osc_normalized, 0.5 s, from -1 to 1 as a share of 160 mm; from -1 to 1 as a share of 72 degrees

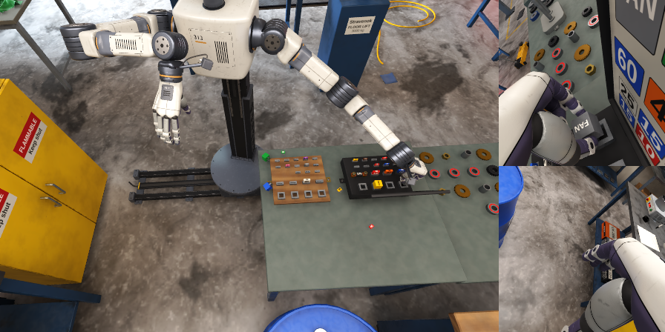R 521 19 1380, 0 0 -100, 100 0 0, 96, tips 15 -12 123, 21 106 124, 4 106 125, -13 107 122, -28 104 102. L 330 854 975, -1 3 -100, 26 -96 -3, 13, tips 15 -27 124, 16 -65 126, 6 -45 63, -10 -42 56, -22 -42 51. Base. Camera 977 354 2019, -48 -14 -86, -21 98 -4

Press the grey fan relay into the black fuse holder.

[0.000, 0.000, 0.000, 0.000, 0.000, 0.000, -1.00, 0.000, 0.000, 0.000, 0.000, 0.000, 0.000, 0.000, 0.000, 0.000, 0.000, 0.000, 0.000, 0.000, 0.000, 0.000, 0.000, -0.005, -0.082, -0.007, -0.070, 0.010, 1.00, 0.006, 0.003, 0.000, 0.000, 0.000, 0.000, 0.000, 0.000, 0.000, 0.003, -0.010, -0.004, 0.000, 0.000, 0.000, 0.000, 0.000, 0.000]
